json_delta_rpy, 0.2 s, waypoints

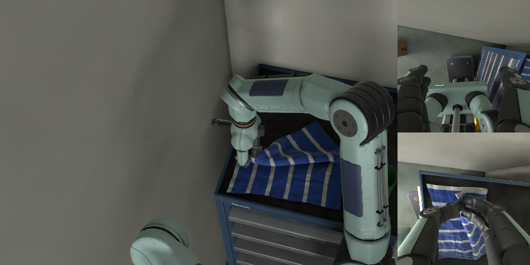R 337 -558 1016, 0 -1 -100, -18 -98 1, 0, tips 0 -10 177, 15 7 179, -15 7 179. L 442 -83 1239, 0 0 -100, 0 -100 0, 152, tips 0 92 177, 15 -91 178, -15 -91 178. Camera 221 338 2569, 14 -52 -84, -99 -8 -11

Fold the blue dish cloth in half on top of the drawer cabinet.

{"right": {"position": {"x": 3.1, "y": 15.4, "z": -17.2}, "rotation": {"roll": 0.3, "pitch": -0.1, "yaw": 0.0}, "thumb": {"thumb_x": 0.0, "thumb_y": 9.6, "thumb_z": -3.9}, "index": {"index_x": 0.0, "index_y": -8.6, "index_z": -3.6}, "middle": {"middle_x": 0.0, "middle_y": -8.6, "middle_z": -3.6}}, "left": {"position": {"x": 0.1, "y": -0.1, "z": -0.1}}}
